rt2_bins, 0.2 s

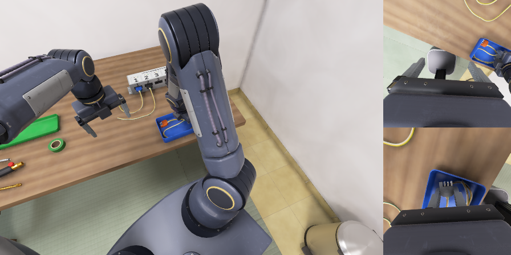R 415 -340 849, 11 -23 -97, -99 -11 -8, 31. L 443 -54 1052, 0 0 -100, 0 -100 0, 110. Base. Head -40 57. Camera 27 -46 1530, 41 -35 -84, -65 -76 0

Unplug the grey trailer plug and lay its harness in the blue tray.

0 128 129 128 128 128 128 147 128 128 128 128 128 128 0 128 128 128 128 128
